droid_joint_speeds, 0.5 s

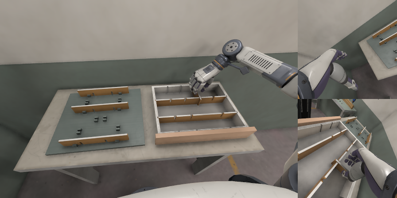R joints 71 64 -73 80 120 -83 -84, 514 -354 894, -1 2 -100, -11 99 2, 28, tips 16 25 125, 21 69 126, 4 67 125, -12 66 122, -28 66 109. L joints -43 80 88 112 91 -98 12, 371 503 1149, 0 0 -100, -100 0 0, 96, tips 15 12 123, 21 -106 124, 4 -106 125, -13 -107 122, -28 -104 102. Torso joints 646. Base. Head -11 50. Camera 126 -15 1354, 63 -13 -76, -19 -98 0

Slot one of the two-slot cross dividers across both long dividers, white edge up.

[0.17, 0.03, -0.03, 0.67, -0.10, 0.34, 0.83, 0.66, 0.000, 0.000, 0.000, 0.000, 0.000, 0.000, 0.000, 0.000, 0.000, 0.000, 0.001, -0.002, 0.000, 0.003, 0.001, 0.00, 0.01, 0.00, 0.00, 0.00, 0.00, 0.00, 0.00, 0.000, 0.000, 0.000, 0.000, 0.000, 0.000, 0.000, 0.000, 0.000, 0.000, 0.000, 0.000, 0.000, 0.000, 0.000, -0.003, 0.000, 0.000, 0.000, 0.00, 0.00]
